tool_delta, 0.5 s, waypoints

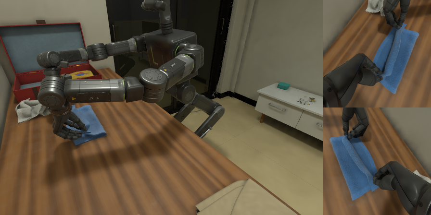R -439 419 726, 38 89 25, -31 38 -87, 0, tips 15 47 124, 22 55 125, 4 55 126, -12 49 122, -28 51 109. L -316 424 554, 47 82 31, 88 -46 -12, 2, tips 15 -34 126, 21 -50 125, 4 -52 125, -12 -47 121, -27 -49 109. Base. Camera 471, 0 51 86, 100 0 0

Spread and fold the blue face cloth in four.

R496505503502502500500t500509497i499495498m501496498r500500500l500500500 L499500500499501500498t501479493i499508497m500503499r500499500l500499500 B500500500
